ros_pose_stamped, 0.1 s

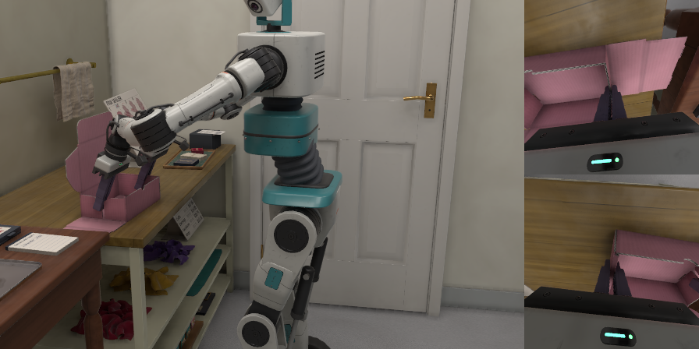R 517 0 43, 42 -1 -91, -1 100 -1, 8. L 535 225 45, 38 0 -93, -1 100 -1, 3. Base. Camera -331 1634 577, 25 -93 -26, -97 -26 1
right_pose: {position: {x: 0.5166, y: 0.0005, z: 0.0431}, orientation: {x: -0.004, y: 0.977, z: -0.004, w: 0.214}}
right_gripper: {position: 0.0080}
left_pose: {position: {x: 0.5354, y: 0.2251, z: 0.0449}, orientation: {x: -0.006, y: 0.981, z: -0.002, w: 0.193}}
left_gripper: {position: 0.0035}
base: {forward: 0.0000, left: 0.0000, turn_left: 0.000}

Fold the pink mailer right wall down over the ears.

right_pose: {position: {x: 0.5160, y: 0.0010, z: 0.0436}, orientation: {x: -0.008, y: 0.977, z: 0.001, w: 0.214}}
right_gripper: {position: 0.0006}
left_pose: {position: {x: 0.5361, y: 0.2269, z: 0.0440}, orientation: {x: -0.010, y: 0.981, z: 0.000, w: 0.193}}
left_gripper: {position: 0.0298}
